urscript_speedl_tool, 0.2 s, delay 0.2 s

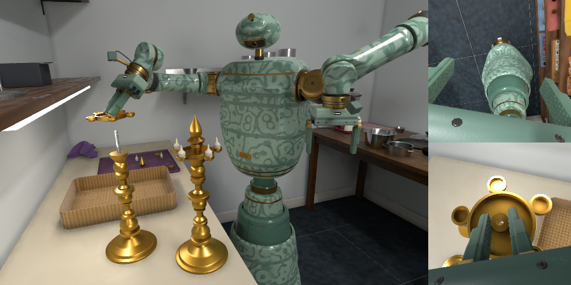R -300 120 753, -48 72 -51, -73 0 68, 22. L 323 239 711, 0 100 1, -99 0 11, 110. Base. Camera 523, -1 28 96, 100 3 0

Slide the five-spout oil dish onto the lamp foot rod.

speedl(in_tool([0.011, -0.105, 0.068, 0.20, 0.03, -0.20]), a=5) # right
rq_move(255) # right
speedl(in_tool([0.000, 0.000, 0.000, 0.00, 0.00, 0.00]), a=5) # left
rq_move(0) # left
set_base([0.000, 0.000, 0.00])
